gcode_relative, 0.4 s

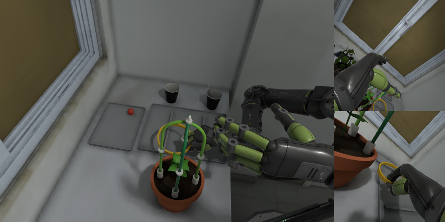R 463 -301 63, 37 -24 -90, 76 -49 44, 1, tips 17 47 121, 23 64 128, 4 62 124, -10 38 59, -21 37 54. L 472 -39 497, 25 -96 -10, -97 -25 -5, 96, tips 15 12 123, 21 -106 124, 4 -106 125, -13 -107 122, -28 -104 102. Base. Camera 668 223 781, -14 -71 -69, -99 15 4

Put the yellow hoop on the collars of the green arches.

T1 G91 G1 X-0.1 Y-7.4 Z63.6 A1.1 B0.6 C8.1 S0.0
